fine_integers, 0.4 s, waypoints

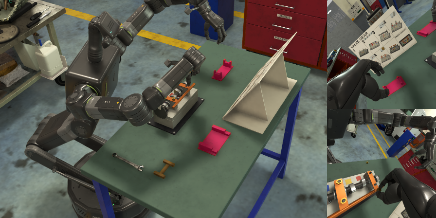R 499 -3 1020, 0 0 -100, -29 96 0, 1, tips 15 36 124, 16 58 125, 7 45 63, -10 42 56, -22 41 51. L 568 284 1063, 0 0 -100, -93 37 0, 46, tips 14 -16 125, 24 -76 125, 6 -77 125, -10 -40 66, -21 -39 59. Camera 797 -1372 2119, -22 71 -67, 97 23 -7
49885,-309,101997,4623,-31024,63,78,1546,3585,12426,1579,5798,12535,688,4528,6301,-984,4193,5621,-2165,4148,5126,56808,28425,106273,-17611,26015,-9,4563,1449,-1612,12476,2394,-7642,12515,597,-7709,12492,-1006,-3994,6634,-2103,-3910,5930

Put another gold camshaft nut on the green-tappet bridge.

48402,1904,101801,6885,-30589,-14,39,1692,4701,12118,1760,4801,12189,685,4532,6296,-994,4226,5582,-2095,4061,5185,56753,28414,106224,-17593,26019,10,4614,1458,-1583,12400,2398,-7647,12513,594,-7715,12488,-1023,-4011,6564,-2065,-3913,5945
